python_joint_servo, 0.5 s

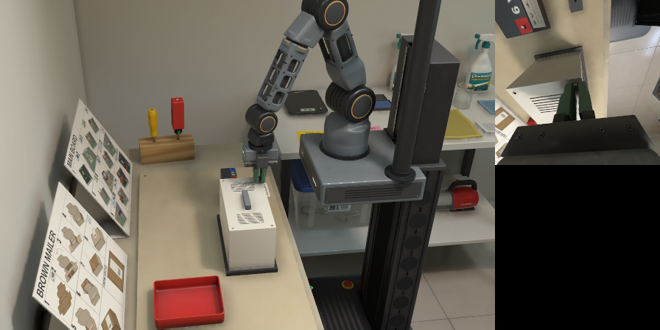R joints -21 16 137 1 26 -70, 346 112 974, 1 1 -100, -100 0 -1, 8. Torso joints 592. Base. Camera 595 1575 1920, -12 -84 -52, -99 13 2
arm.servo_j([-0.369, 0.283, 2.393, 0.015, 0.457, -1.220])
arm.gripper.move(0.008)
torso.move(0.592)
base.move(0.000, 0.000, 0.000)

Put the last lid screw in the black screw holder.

arm.servo_j([-0.369, 0.265, 2.393, 0.015, 0.475, -1.219])
arm.gripper.move(0.000)
